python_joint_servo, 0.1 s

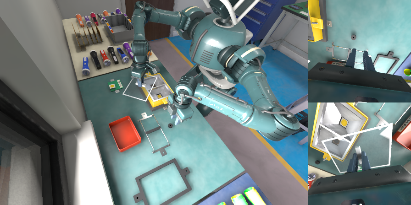R joints 106 11 -99 81 -74 87 -66, 474 5 131, 0 -1 -100, 71 71 -1, 12. L joints 101 60 -90 111 98 -97 51, 421 268 133, 1 1 -100, 1 100 1, 22. Torso joints 246. Base. Camera 677 506 690, -30 -52 -80, -90 44 5
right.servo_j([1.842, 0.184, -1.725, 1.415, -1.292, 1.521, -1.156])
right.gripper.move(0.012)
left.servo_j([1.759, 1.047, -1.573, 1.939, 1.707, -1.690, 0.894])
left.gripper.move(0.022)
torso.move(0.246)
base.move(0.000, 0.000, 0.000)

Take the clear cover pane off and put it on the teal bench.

right.servo_j([1.839, 0.157, -1.737, 1.329, -1.291, 1.523, -1.051])
right.gripper.move(0.007)
left.servo_j([1.762, 1.045, -1.566, 1.961, 1.722, -1.695, 0.918])
